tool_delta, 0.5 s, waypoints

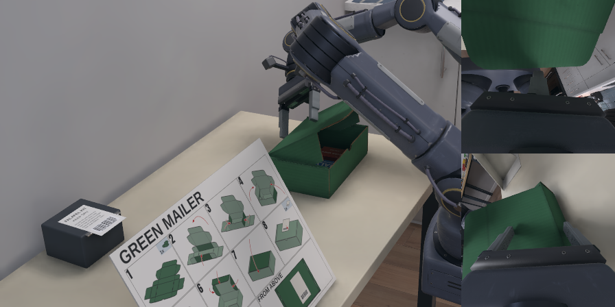R 116 727 1635, -9 62 -78, -57 60 55, 105. L 268 631 1533, 57 82 6, 30 -27 91, 0. Base. Camera 832, -3 44 90, 100 6 0

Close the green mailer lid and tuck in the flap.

R500499500500500500500 L500510499499488498500 B500500500
